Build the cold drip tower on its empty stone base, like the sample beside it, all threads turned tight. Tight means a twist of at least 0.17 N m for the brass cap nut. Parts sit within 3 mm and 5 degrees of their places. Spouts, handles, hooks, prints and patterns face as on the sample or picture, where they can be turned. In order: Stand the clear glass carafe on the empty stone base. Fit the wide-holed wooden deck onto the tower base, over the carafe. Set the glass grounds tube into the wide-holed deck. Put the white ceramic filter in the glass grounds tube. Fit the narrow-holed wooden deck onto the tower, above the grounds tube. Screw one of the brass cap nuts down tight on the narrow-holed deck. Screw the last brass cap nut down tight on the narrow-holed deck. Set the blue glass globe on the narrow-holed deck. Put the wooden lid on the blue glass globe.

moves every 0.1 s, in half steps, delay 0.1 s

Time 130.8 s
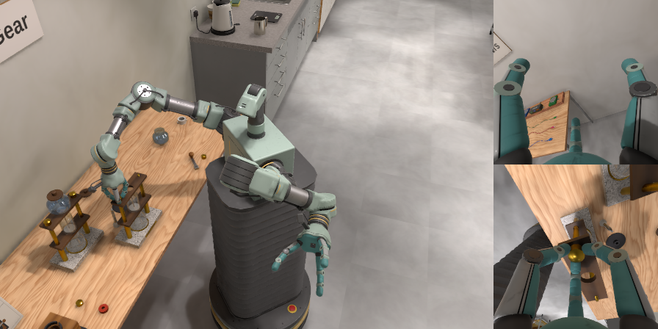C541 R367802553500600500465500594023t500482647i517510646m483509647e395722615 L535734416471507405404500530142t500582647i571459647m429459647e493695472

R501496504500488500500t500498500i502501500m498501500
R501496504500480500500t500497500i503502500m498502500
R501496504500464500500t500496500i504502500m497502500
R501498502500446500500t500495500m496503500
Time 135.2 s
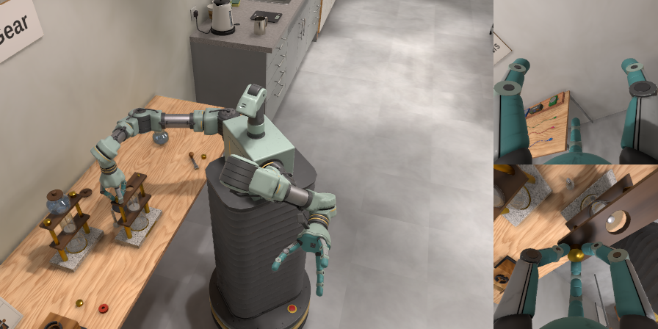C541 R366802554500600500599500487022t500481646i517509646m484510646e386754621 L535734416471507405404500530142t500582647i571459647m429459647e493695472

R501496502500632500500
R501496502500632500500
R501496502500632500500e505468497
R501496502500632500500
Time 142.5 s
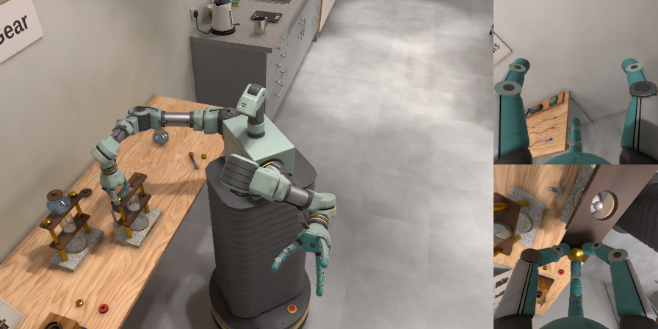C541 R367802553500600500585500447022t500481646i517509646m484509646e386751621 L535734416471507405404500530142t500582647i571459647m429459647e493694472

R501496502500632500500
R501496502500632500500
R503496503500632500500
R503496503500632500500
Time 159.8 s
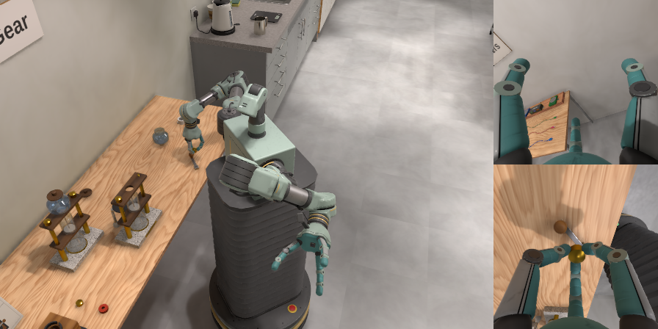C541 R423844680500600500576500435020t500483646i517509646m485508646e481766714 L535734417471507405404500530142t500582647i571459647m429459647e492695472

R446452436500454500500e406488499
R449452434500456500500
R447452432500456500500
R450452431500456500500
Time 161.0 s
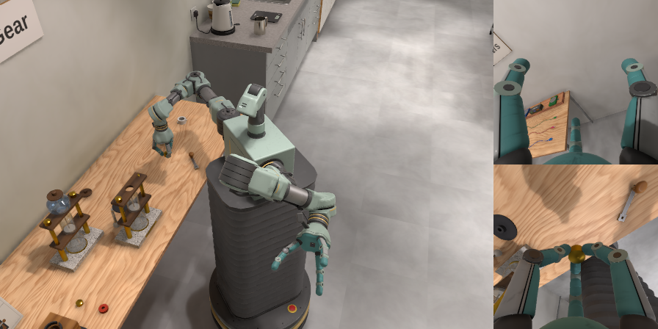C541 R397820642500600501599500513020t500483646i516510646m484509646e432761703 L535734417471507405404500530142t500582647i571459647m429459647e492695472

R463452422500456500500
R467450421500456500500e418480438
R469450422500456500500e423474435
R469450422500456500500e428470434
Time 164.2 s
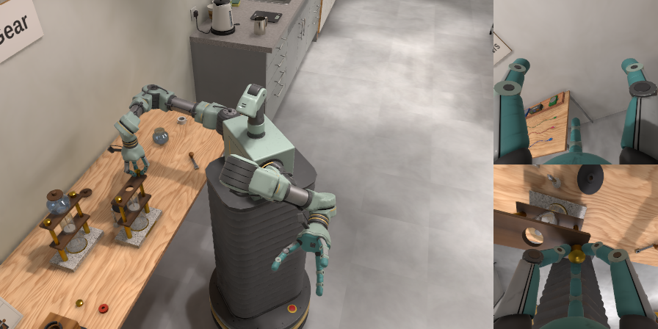C541 R379800590499600501557500582020t500483646i517510646m485509646e393750658 L535734417471507405404500530142t500582647i571459647m429459647e493695472

R502506501498500499500
R501508502
R503508503
R503504503
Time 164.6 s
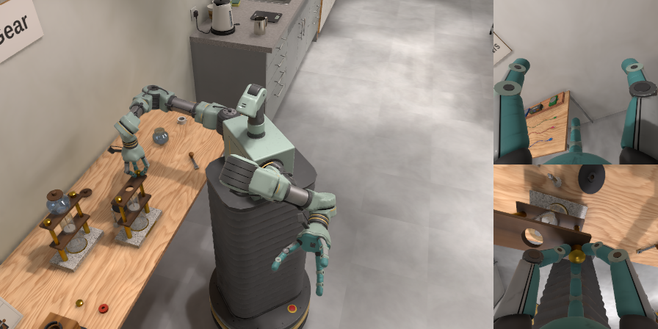C541 R379802590500600500557500582020t500483646i517510646m485509646e393752659 L535734417471507405404500530142t500582647i571459647m429459647e493695472

R503502503
Rt501509496i486493493m512494494
hold
hold
R501500502501522498500
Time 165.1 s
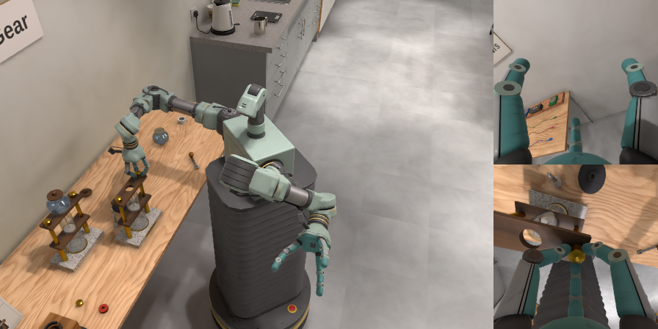C541 R379802590500600500557500582020t500483646i517509646m485509646e393752659 L535734416471507405404500530142t500582647i571459647m429459647e493695472

R502500501501546498500t501508496i488494494m511495495
R502500501500582500500t501507497i488495495m510496496
R504500501500606500500t501507497i489495495m509496496
R503500503500622500500t501507497
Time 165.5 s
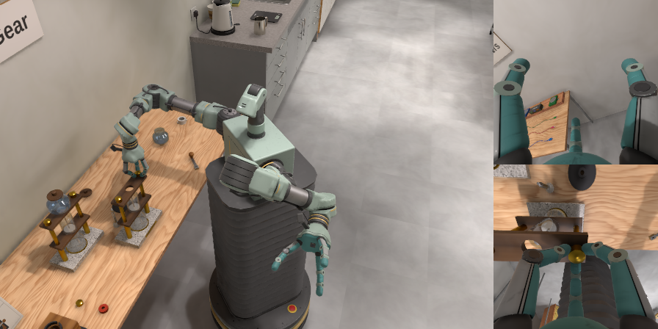C541 R379802590500600500585500553021t500483646i517510646m485509646e394749659 L535734417471507405404500530142t500582647i571459647m429459647e493695472

R504500501500626500500t501507497
R504500501500628500500t501507497m508496496
R504500501500628500500t501507497i490496495
R504500501501628498500
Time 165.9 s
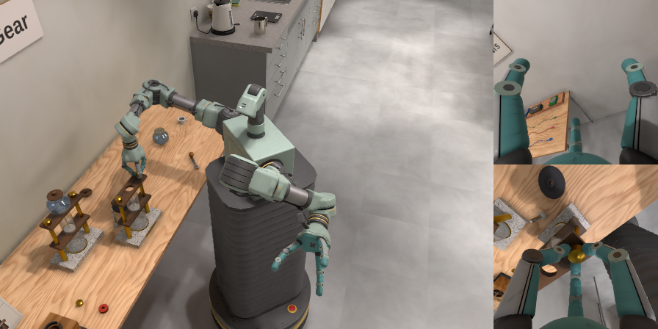C541 R379802590500600500598500479021t500482646i517509646m484508646e395744659 L535734417471507405404500530142t500582647i571459647m429459647e493695472

R504500499501628498500
R504498499501628498500
R504498499500628500500
R504498499500628500500e507460490
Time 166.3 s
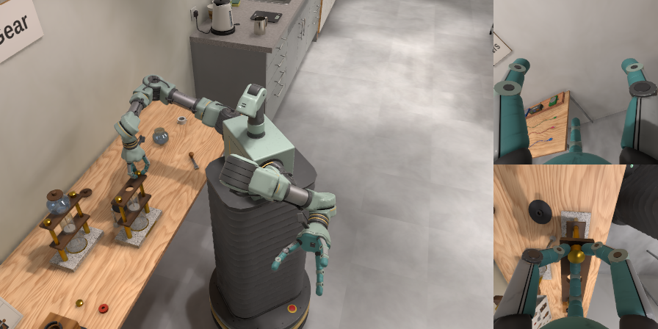C541 R379802590500600500555500416021t500482646i517509645m484508646e396738659 L535734417471507405404500530142t500582647i571459647m429459647e493695472

R504500499500628500500
R505500497500628500500i490495496m508498497
R503500497500628500500
R503498497500628500500
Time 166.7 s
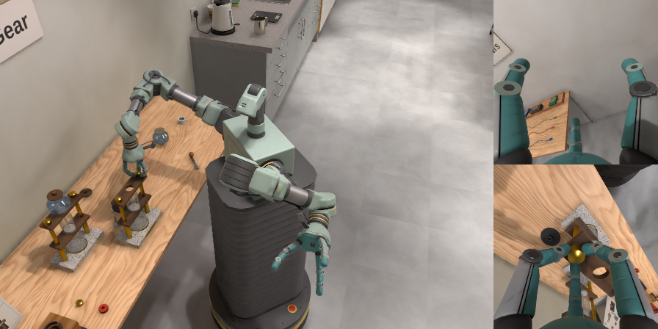C541 R379802591500600500480500402021t500482646i516509646m484508646e398731657 L535734417471507405404500530142t500582647i571459647m429459647e493695472

R503498497500628500500e505474489
R502500499500628500500e502486492
R502500499500628500500e499498496
R501500498500626500500e497502495
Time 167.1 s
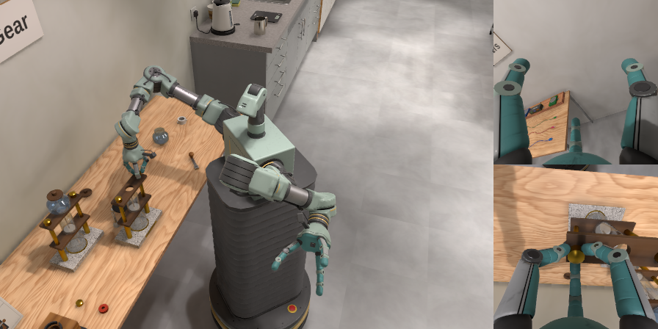C541 R379802591500600500417500445021t500482646i516509646m484508646e399727656 L535734417471507405404500530142t500582647i571459647m429459647e493695472

R501500498500626500500e497502497
R501500498500628500500e497502497
R501500498500628500500e497502497
R501500498500628500500e499498496
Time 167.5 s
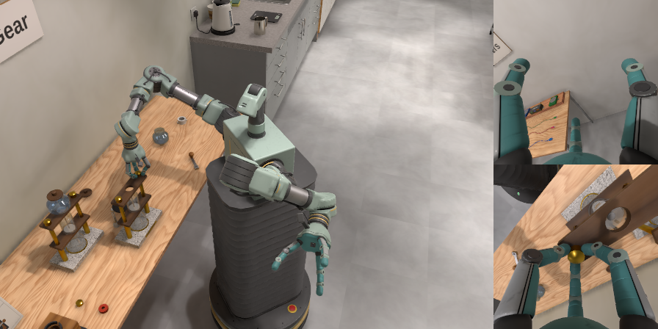C541 R380802590501600500402501519021t500482646i516509646m483509646e398727656 L535734417471507405404500530142t500582647i571459647m429459647e493695472

R501500498500624500500
R500498500499606502500
R500498500499582502500
R500500500500548500500
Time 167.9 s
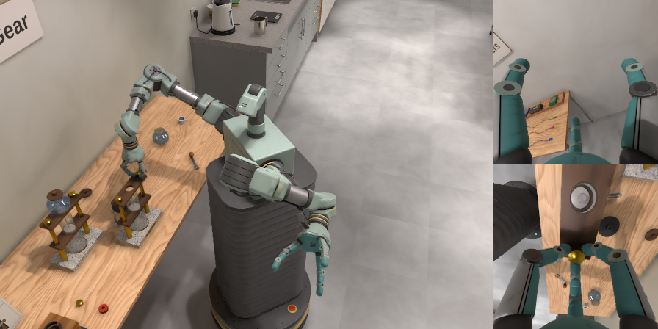C541 R380802590500600500434500575021t500482646i516510646m483509646e400724655 L535734417471507405404500530142t500582647i571459647m429459647e493695472

R500500500500522500500
hold
hold
hold
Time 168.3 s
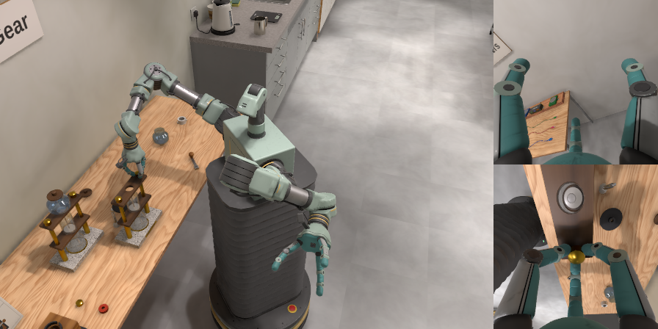C541 R380802590500600500442500582021t500482646i516510646m483509646e400723654 L535734417471507405404500530142t500582647i571459647m429459647e493695472

R501498502500498500500t500503499i496497498m505498498
R501496502500494500500t500501500i499500500m501500500
R499496502500488500500t500498500i501501500m499501500
R499496502500480500500t500497500i502501500m498502500
R501496502500464500500t500496500i503502500m497502500
R501496502500444500500m497502500
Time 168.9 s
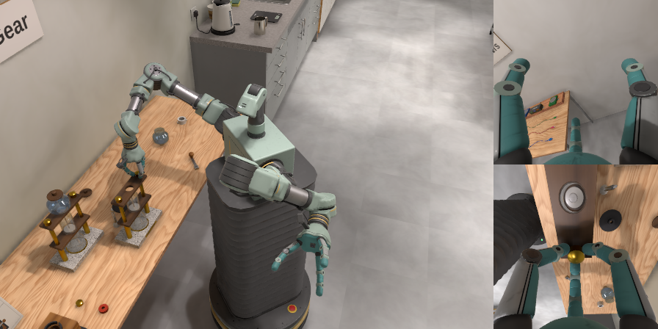C541 R379802590501600500436500577026t500479646i518511646m481510647e400724655 L535734416471507405404500530142t500582647i571459647m429459647e493695472

R503498503499414502500i502501500
R502498501499390502500t500498500i502500500
R502498501500372500500t500498500i502500500m499501500
R502496501500368500500t500498500
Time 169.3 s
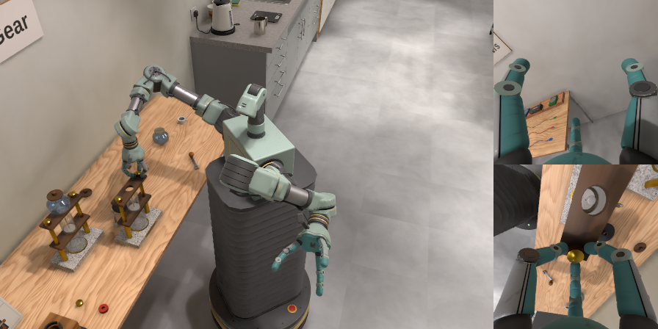C541 R379802590500600500405500533032t500476646i520512646m478512647e398729657 L535734417471507405404500530142t500582647i571459647m429459647e493695472

R501498502498366499500
R501498502498366499500t500499500
R501498502500366500500
R502498501500366500500
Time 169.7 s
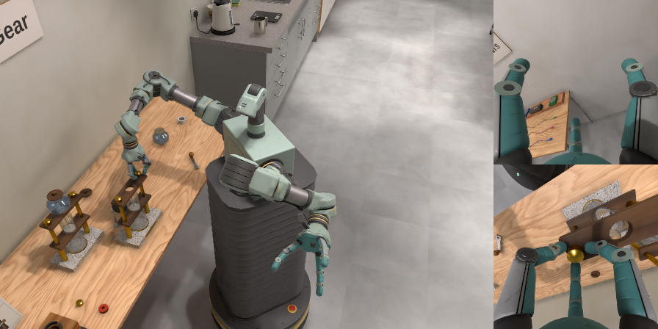C541 R379802590500600500407500462034t500475647i521512646m478512647e397735658 L535734417471507405404500530142t500582647i571459647m429459647e493695472

R504498499500366500500
R504498501500366500500
R502498501500366500500
R501498502500366500500
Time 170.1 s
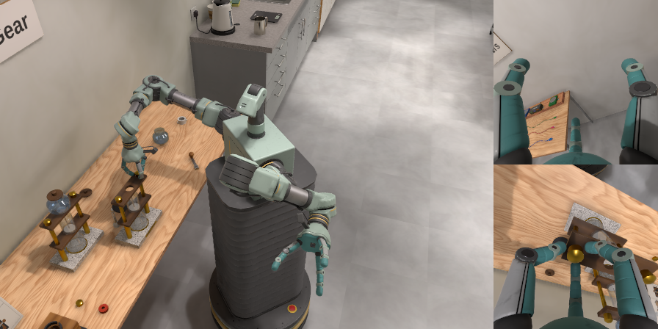C541 R379802590500600500475500403034t500475647i522512646m478512647e395742659 L535734417471507405404500530142t500582647i571459647m429459647e493695472

R502498501498366499500
R502498501498366499500
R502498501500366500500
R502498501499368502500
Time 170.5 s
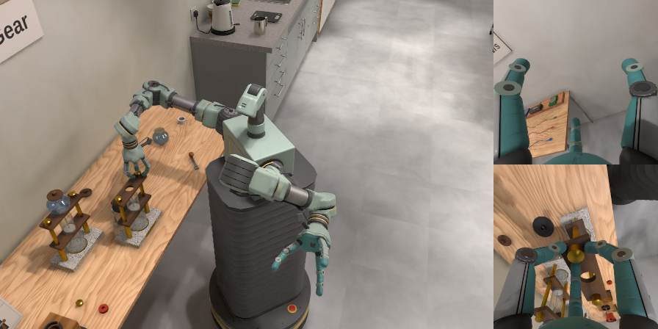C541 R379802590501600500554499416034t500475647i522512646m478512647e394748659 L535734417471507405404500530142t500582647i571459647m429459647e493695472

R502498501499368502500
R502498501500366500500
R502496501500366500500e492544491
R502498501500366500500
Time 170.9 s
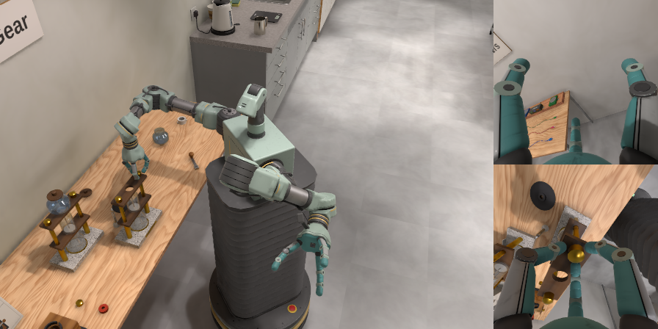C541 R379802590500600500598500482034t500475647i522512646m478512647e393754658 L535734417471507405404500530142t500582647i571459647m429459647e493695472

R502498501498366499500
R504498501500366500500
R504498501500366500500
R504498501500370500500t500504500i497499500m504498500
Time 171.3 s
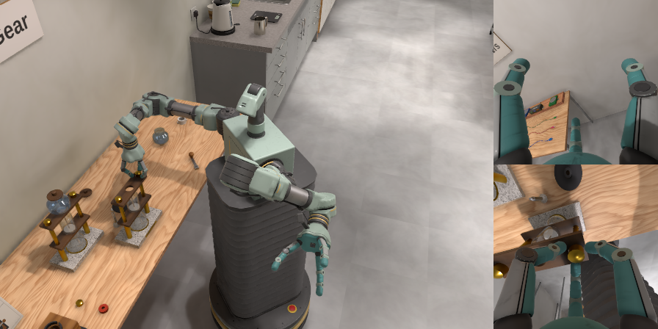C541 R379802590500600500580500559034t500475647i522512646m478512647e392761657 L535734417471507405404500530142t500582647i571459647m429459647e493694472

R501498502500390500500t500505500i496498500m505498500e497522491
R502496501498416499500t500505500m505498500e498508493
R502498501498450499500t500505500i496498500m505497500
R502496501t500504500i496498500
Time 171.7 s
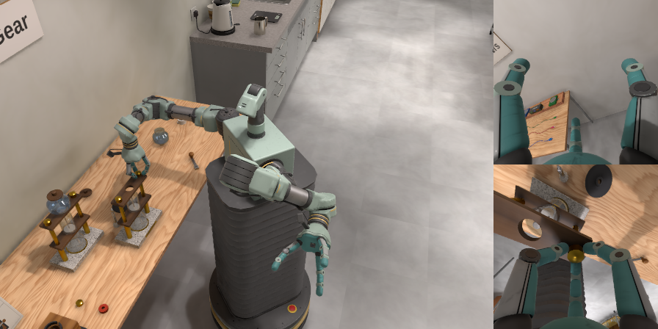C541 R379802590501600500529500596025t500480647i518511646m483510647e392764656 L535734417471507405404500530142t500582647i571459647m429459647e493695472

Rt500501500i500499500m501499499
Rt500504498i496497498m506497497
Rt500507497i492495496m510495495
Rt500509496i490494495m512494494
hold
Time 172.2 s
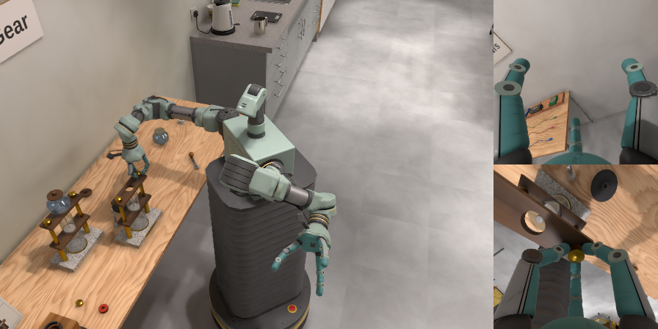C541 R379802590501600500523500597021t500481646i516509646m484509646e392764656 L535734417471507405404500530142t500582647i571459647m429459647e493695472

R501496502499512502500
R501496502501532502500t500507497m510495495
R501496502502562501500t500506497i493496497m508496496
R501498502500592500500t500505498i494498498m506496497
R501498502500614500500
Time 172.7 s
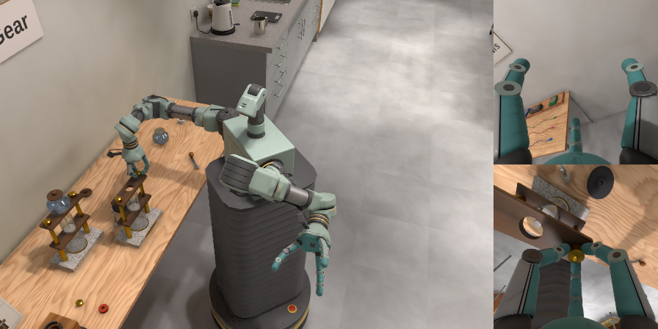C541 R379802590500600500539500592021t500481646i517509646m484509646e392762657 L535734417471507405404500530142t500582647i571459647m429459647e493695472

R501498502500624500500t500505498
R502498501500626500500
R502498501500626500500i493497497m507496497
R504496501500626500500t500506497i492496496m508495496
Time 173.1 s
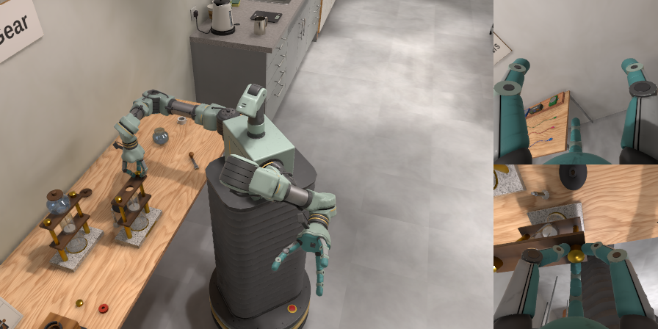C541 R379802590500600500594500534022t500481646i517509646m484509646e393755659 L535734417471507405404500530142t500582647i571459647m429459647e493695472

R502496501500626500500t500507497i491496496m509494496
R502496501500626500500
R502496501500626500500
R504496501500626500500
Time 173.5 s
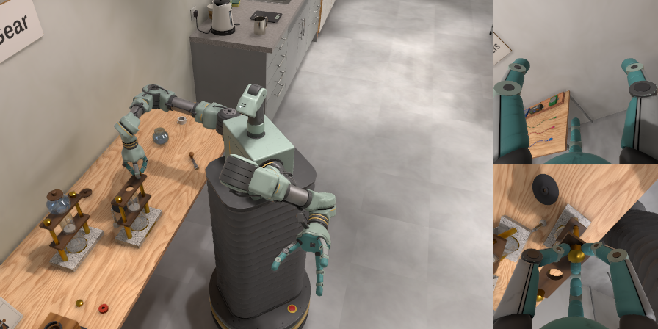C541 R379802590500600500591500459021t500481646i517509646m484509646e394749659 L535734417471507405404500530142t500582647i571459647m429459647e493695472

R504498501500626500500
R502498501500626500500
R502498501501626498500
R502498501501626498500
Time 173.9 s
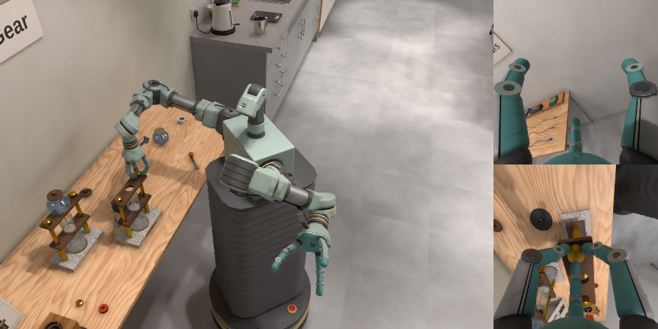C541 R379802590500600500536500407021t500481646i517509646m484509646e395743659 L535734417471507405404500530142t500582647i571459647m429459647e493695472

R502498501500628500500
R502496501502628501500
R502496501502626501500
R502498501500626500500
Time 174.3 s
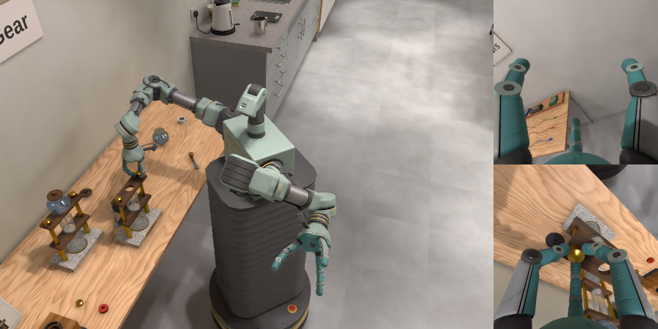C541 R379802591500600500460500408021t500481646i517509646m484509646e396737658 L535734417471507405404500530142t500582647i571459647m429459647e493695472

R502498501500626500500
R502496501500626500500
R502496501500626500500
R502498501500626500500
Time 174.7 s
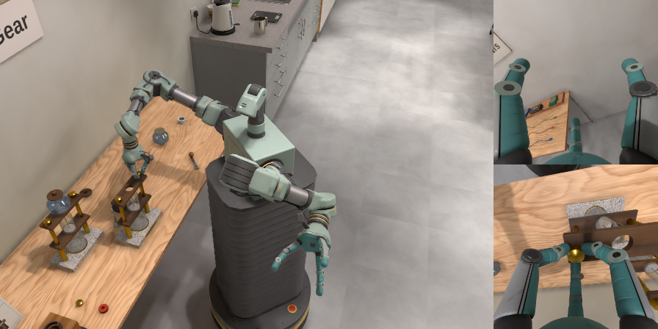C541 R379802590500600500407500462021t500481646i517509646m484509646e398731657 L535734417471507405404500530142t500582647i571459647m429459647e493695472

R502498501500626500500e505474489
R502498501500626500500e503484490
R502498501500626500500
R502498501500616500500
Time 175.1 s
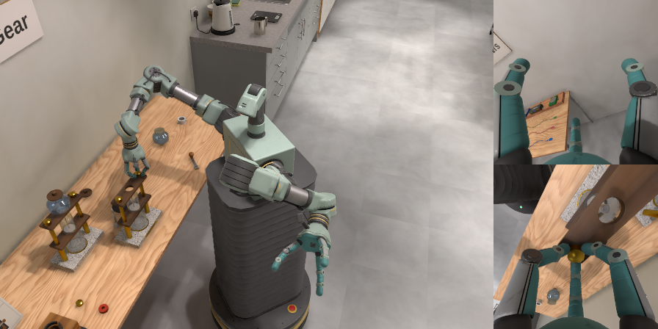C541 R379802590500600500407500538021t500481646i516509646m484509647e399727656 L535734417471507405404500530142t500582647i571459647m429459647e493695472

R502496501500594500500
R502496501500564500500
R502498501500534500500t500505498i494499497m506497497
hold
